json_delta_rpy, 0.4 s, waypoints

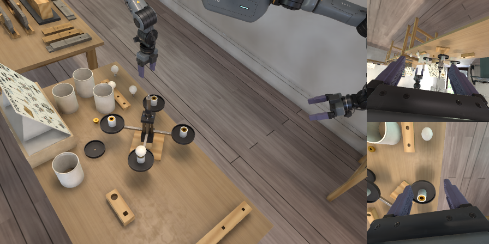R 359 -287 285, 0 0 -100, -95 32 0, 68. L 312 499 350, 7 -78 -62, 100 9 0, 94. Base. Camera 1275 128 1145, -62 -13 -77, -34 93 12

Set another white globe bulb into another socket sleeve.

{"right": {"position": {"x": -62.9, "y": -109.6, "z": -67.0}, "rotation": {"roll": 0.2, "pitch": 0.0, "yaw": 18.6}}, "left": {"position": {"x": 0.0, "y": -0.2, "z": -0.5}, "rotation": {"roll": 0.0, "pitch": 0.1, "yaw": 0.0}}, "base": {"forward": 0.1, "left": 0.0, "turn_left": 0.0}}
